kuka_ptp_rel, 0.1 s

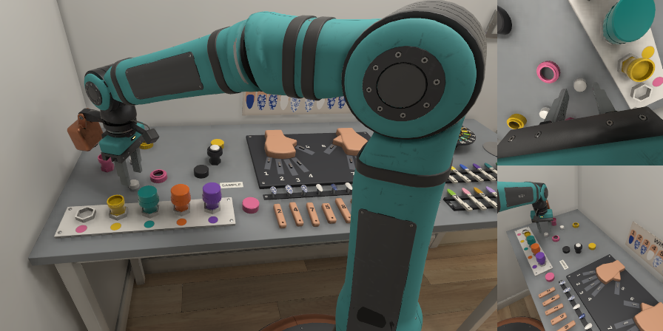R joints -61 5 107 0 69 -20, 361 545 45, 0 0 -100, -99 15 0, 45. Camera -226 234 527, 81 3 -59, 8 -100 5

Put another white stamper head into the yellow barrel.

PTP_REL {A1 -0.04, A2 0.15, A3 0.31, A4 0.00, A5 -0.45, A6 0.04}
